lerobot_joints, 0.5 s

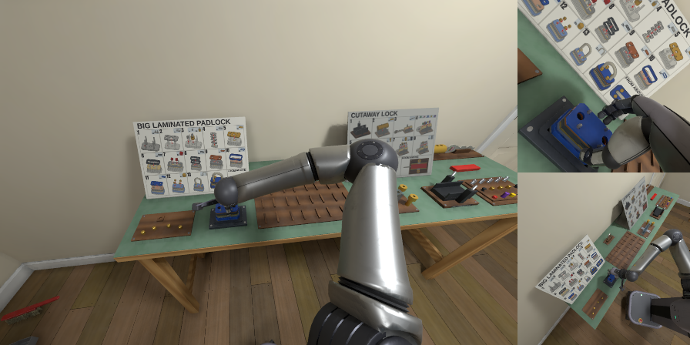R joints 130 48 44 119 -115 -66 102, 507 -166 66, 4 4 -100, 90 -44 2, 47, tips 12 9 104, 20 69 105, 5 69 105, -8 34 51. Torso joints 710. Base. Head -32 40. Camera 123 -47 543, 65 -41 -64, -53 -85 0
{"j1.pos": 130.2, "j2.pos": 48.2, "j3.pos": 44.4, "j4.pos": 119.5, "j5.pos": -114.7, "j6.pos": -65.6, "j7.pos": 101.8, "grip.pos": 59, "thumb_x.pos": 12.2, "thumb_y.pos": 9.2, "thumb_z.pos": 104.5, "index_x.pos": 19.9, "index_y.pos": 69.1, "index_z.pos": 105.5, "middle_x.pos": 5.3, "middle_y.pos": 69.2, "middle_z.pos": 105.1, "ring_x.pos": -8.1, "ring_y.pos": 34.4, "ring_z.pos": 51.4, "t1.pos": 709.9, "forward.pos": 0.0, "left.pos": 0.0, "turn_left.pos": 0.0, "pan.pos": -32.0, "tilt.pos": 39.9}

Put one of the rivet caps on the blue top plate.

{"j1.pos": 131.3, "j2.pos": 46.1, "j3.pos": 46.1, "j4.pos": 118.1, "j5.pos": -111.3, "j6.pos": -66.6, "j7.pos": 100.6, "grip.pos": 30, "thumb_x.pos": 12.2, "thumb_y.pos": 21.9, "thumb_z.pos": 104.5, "index_x.pos": 19.9, "index_y.pos": 56.6, "index_z.pos": 105.5, "middle_x.pos": 5.3, "middle_y.pos": 56.6, "middle_z.pos": 105.1, "ring_x.pos": -8.1, "ring_y.pos": 33.6, "ring_z.pos": 55.3, "t1.pos": 709.9, "forward.pos": -0.1, "left.pos": -0.1, "turn_left.pos": 0.0, "pan.pos": -31.9, "tilt.pos": 39.9}
